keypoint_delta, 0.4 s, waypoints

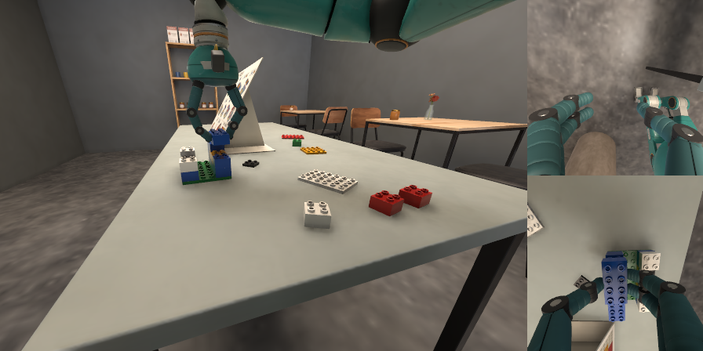R -91 58 407, 0 100 0, -93 0 -36, 25, tips 0 -21 145, 12 21 146, -12 21 146. L -457 -45 -34, 0 100 0, 91 0 42, 60, tips 0 39 145, 12 -38 147, -12 -38 147. Base. Camera 150, 0 35 94, 100 0 0

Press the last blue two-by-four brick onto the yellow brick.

R500514501486500494514500505t500526488i500478492m500480492 L500500500t500500500i500500500m500500500 B500500500
